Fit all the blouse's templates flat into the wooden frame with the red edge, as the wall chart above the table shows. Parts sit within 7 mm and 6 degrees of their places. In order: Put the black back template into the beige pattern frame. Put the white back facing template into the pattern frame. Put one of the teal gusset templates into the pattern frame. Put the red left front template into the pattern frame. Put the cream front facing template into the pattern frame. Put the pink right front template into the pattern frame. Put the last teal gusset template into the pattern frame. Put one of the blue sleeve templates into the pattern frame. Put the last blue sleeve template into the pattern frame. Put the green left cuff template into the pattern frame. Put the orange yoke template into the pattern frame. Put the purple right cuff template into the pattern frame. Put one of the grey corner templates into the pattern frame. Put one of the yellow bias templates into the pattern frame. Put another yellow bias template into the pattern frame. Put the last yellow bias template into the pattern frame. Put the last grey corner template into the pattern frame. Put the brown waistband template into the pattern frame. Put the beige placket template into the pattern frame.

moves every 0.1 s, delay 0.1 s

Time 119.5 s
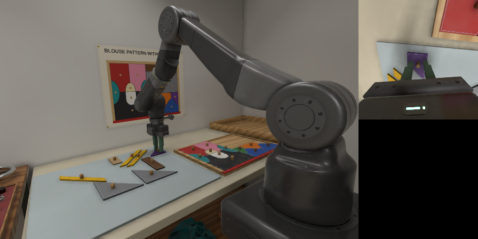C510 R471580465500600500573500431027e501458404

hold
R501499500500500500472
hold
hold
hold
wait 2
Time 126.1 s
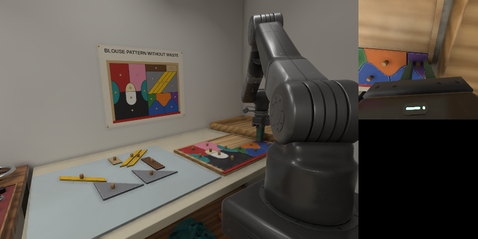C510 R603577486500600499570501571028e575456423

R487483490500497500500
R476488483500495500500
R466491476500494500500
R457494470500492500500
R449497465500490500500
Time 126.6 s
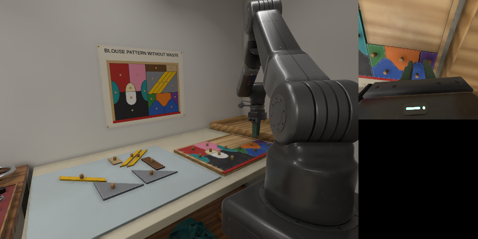C510 R591571478500600499564501576028e567446416

R444498461500489500500
R442499460500489500500
R443499461500489500500
R443499461500489500500
R443499461500489501500
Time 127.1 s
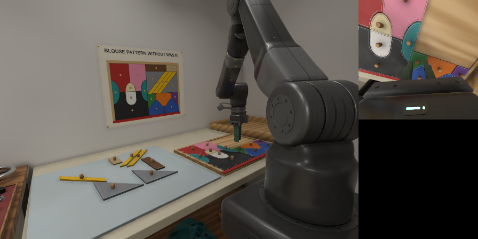C510 R560570459501600500548500588028e549436405

R443499460500489501500
R443499461500489501500
R442499461499489500500
R442499461499489500500
R443500461500488501500
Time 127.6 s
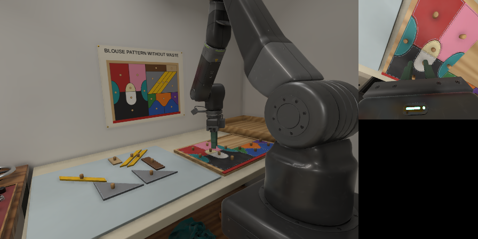C510 R528570439501600500528500596028e530431392

R443499461500488501500
R443499461500489501500
R442500461499489501500
R442500461499489501500
R442499462500489500500
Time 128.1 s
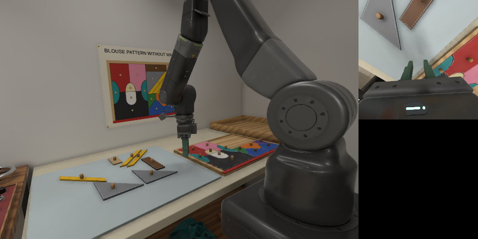C510 R497570419501600500507500600028e513430378

R443499462500489500500
R443499462499489501500
R443500462499489501500
R443500463500489501500
R446499464500490501500
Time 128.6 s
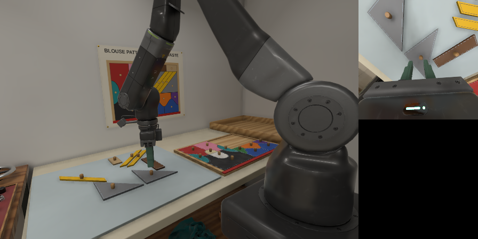C510 R465571400501600500486500599028e498434363

R453501468499491501500
R462505475499492501500
R473507483500495501500
R483508489500497501500
R491506494
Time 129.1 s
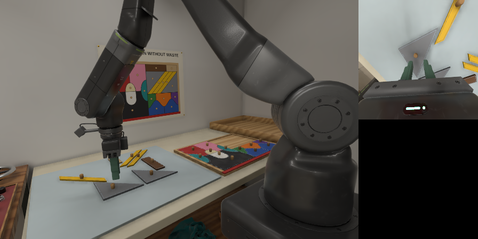C510 R444573386500600500472500596028e488439356

R497502498
hold
hold
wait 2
R502500501
R503500501
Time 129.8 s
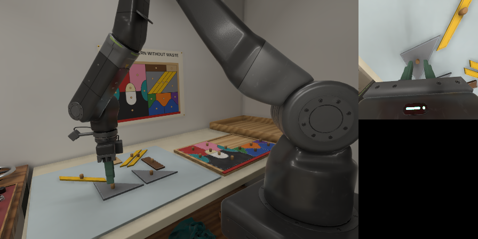C510 R442574386500600500472500596028e488440356

hold
hold
hold
R502506499
R504513498500499500500
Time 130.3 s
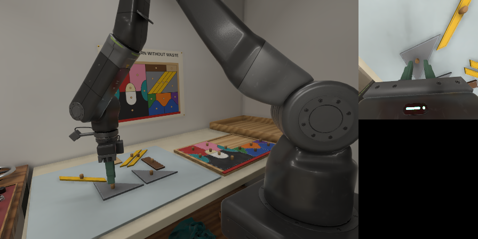C510 R443575386500600500472500596028e487441356

R503514499
R502510500500500500500
R502505500
hold
hold
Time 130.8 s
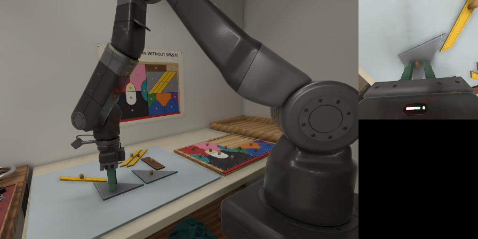C510 R444580385500600500472500596028e484443357

hold
R501499500500500500472
hold
hold
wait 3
R501493499
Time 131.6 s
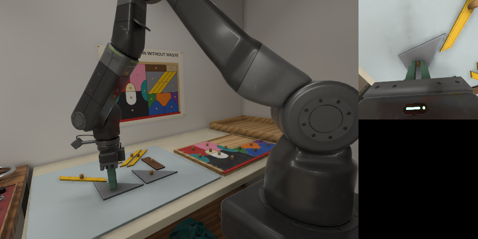C510 R444580385500600500472500596011e484443357

R501482499
R505476503500502500500
R511477510500504500500
R520483519500508500500
R529488527500512500500
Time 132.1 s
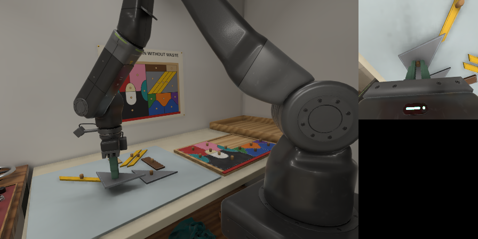C510 R448571389500600500478500598011e492437358

R537492535500515500500
R543496541500517500500
R546498545500519500500
R548500545500520500500
R548500545501520500500
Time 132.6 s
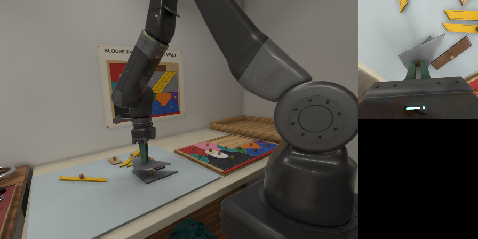C510 R471569411500600499511501599011e503433371

R548499545501520500500
R548499545501519499500
R548499546500519499500
R547499546500520499500
R547499545501520500500
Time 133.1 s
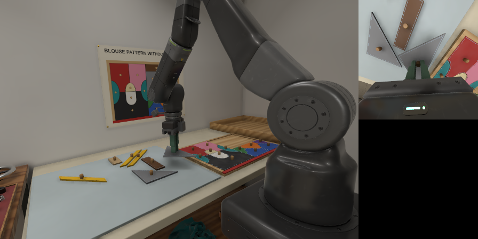C510 R497569435500600499546501589011e517433387

R548499545501520500500
R548499545501520499500
R547500546500519499500
R547500546500519499500
R547500545501520500500
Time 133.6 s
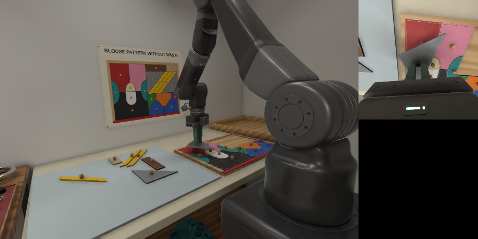C510 R524569459500600499575501566011e531438402

R547499545501520500500
R545499544500519499500
R543499542500518499500
R538502536501516500500
R531507528501513500500
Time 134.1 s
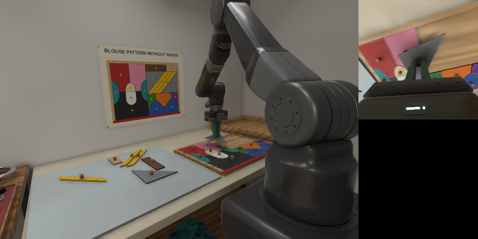C510 R548569481499600499593501537011e545446415

R522510520501509499500
R513511513501506499500
R507508506500503500500
hold
hold
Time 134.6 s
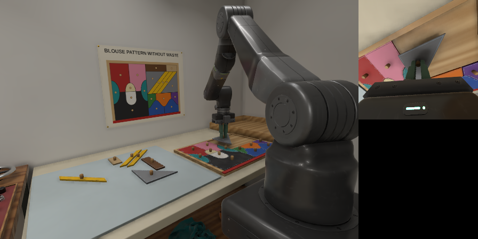C510 R555574488500600499596500527011e548452420

R499499499501500500500
hold
hold
R500504498
R500510498
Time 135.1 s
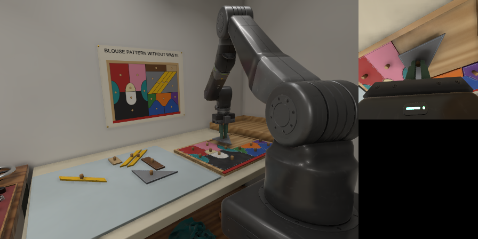C510 R555575488500600500596500527011e548452421

R500512498
R500510498
R499506497
R499503497
hold
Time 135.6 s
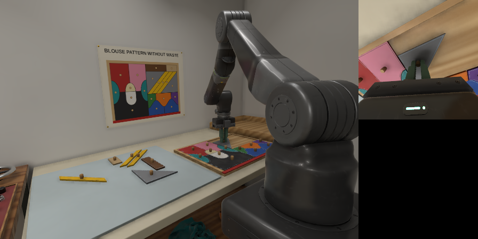C510 R555580487500600500596500527011e548455422

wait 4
R499498498
hold
hold
R499499499
hold
R500499499500501500516
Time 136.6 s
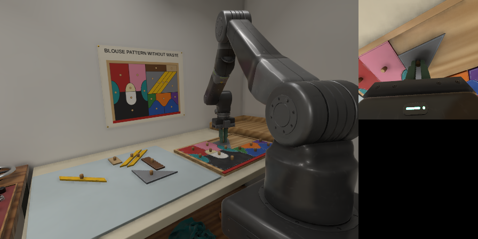C510 R555580487500600500596500527011e547455422

hold
hold
hold
R499498499
R499489499
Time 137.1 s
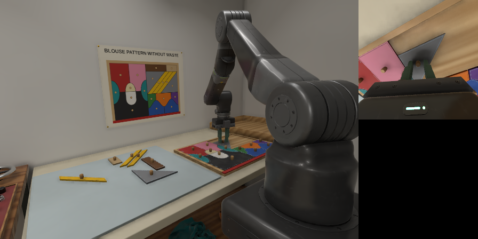C510 R555580487500600500597500526027e548455422

R498479498500499500500
R491479495500497500500
R480485491500495500500
R468490487500493500500
R458492483500490500500
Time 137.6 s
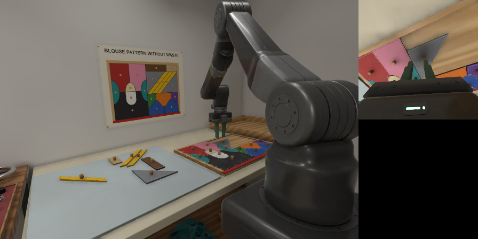C510 R546571484500600500594500533027e543449417

R448495479500487500500
R440498477500485500500
R437499476500485500500
R437500475500485500500
R437500475500484500500
